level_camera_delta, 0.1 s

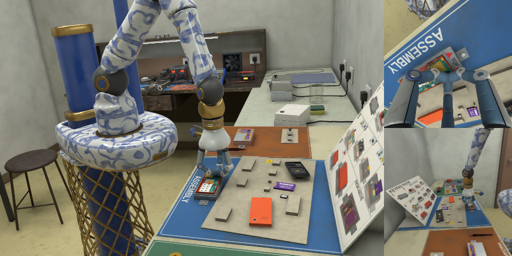R 31 449 871, 1 100 0, 98 -1 20, 0, tips 0 -6 130, 6 3 131, -6 3 131. Base. Camera 474, -3 32 95, 100 10 0

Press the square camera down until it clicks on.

R499506500500500501514t500516490i478488482m522488482 B500500500
